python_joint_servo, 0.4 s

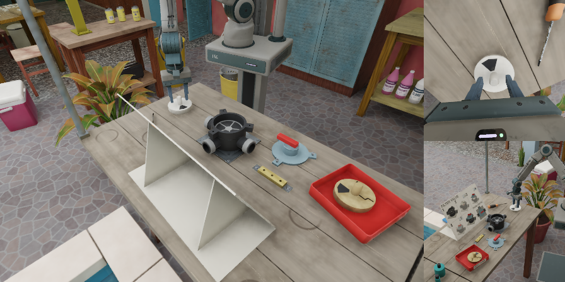R joints 32 47 39 113 -48 38 -12, 525 -16 48, 0 0 -100, 76 -65 0, 50. Torso joints 593. Camera 1201 613 581, -63 -44 -65, -55 83 -3
arm.servo_j([0.566, 0.818, 0.681, 1.972, -0.837, 0.663, -0.205])
arm.gripper.move(0.050)
torso.move(0.593)

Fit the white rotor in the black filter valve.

arm.servo_j([0.566, 0.817, 0.682, 1.971, -0.835, 0.665, -0.207])
arm.gripper.move(0.012)
